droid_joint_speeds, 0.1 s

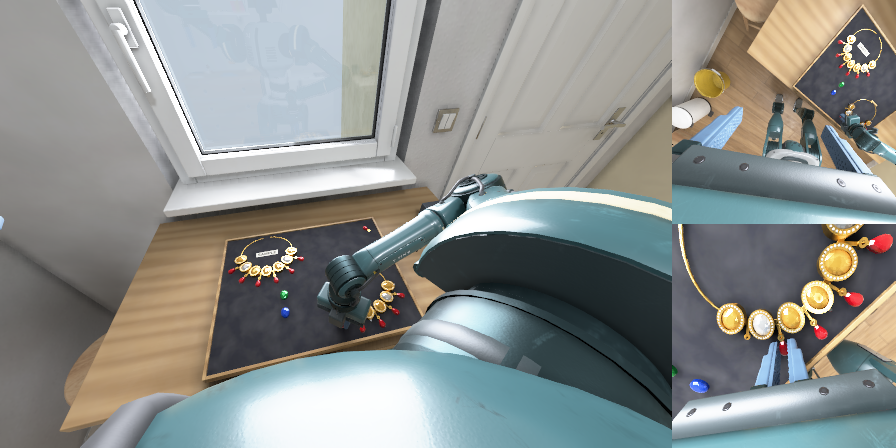R joints 50 60 -95 130 -132 75 141, 265 -216 833, 1 -1 -100, -90 -43 0, 12. L joints 136 37 -104 100 -52 98 -119, 389 150 1276, 0 0 -100, 0 -100 0, 110. Torso joints 471. Base. Head -39 44. Camera 93 -52 1403, 56 -46 -69, -63 -77 0

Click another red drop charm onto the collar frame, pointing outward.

[0.00, -0.01, 0.00, 0.00, -0.01, 0.01, 0.01, 1.00, 0.00, 0.00, 0.00, 0.00, 0.00, 0.00, 0.00, 0.00, 0.000, 0.000, 0.000, 0.00, 0.00, 0.00]
